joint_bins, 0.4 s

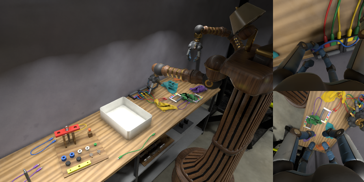R joints 45 105 -72 120 112 -97 91, 536 -126 486, 0 0 -100, 98 -20 0, 44, tips 0 -32 178, 31 0 179, 0 31 178, -32 0 179. L joints 15 81 -110 62 79 -67 2, 848 83 53, 16 11 -98, -62 78 -1, 163, tips 0 148 155, 13 1 177, 0 -34 132, -14 -1 177. Torso joints 398. Base. Camera -479 1331 1170, 66 -52 -54, -59 -81 5

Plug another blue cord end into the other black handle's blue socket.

128 128 128 128 128 128 128 57 128 128 128 128 128 128 128 128 128 128 128 128 129 126 126 124 130 137 92 212 128 128 128 128 128 128 128 128 128 128 128 128 129 128 128 128
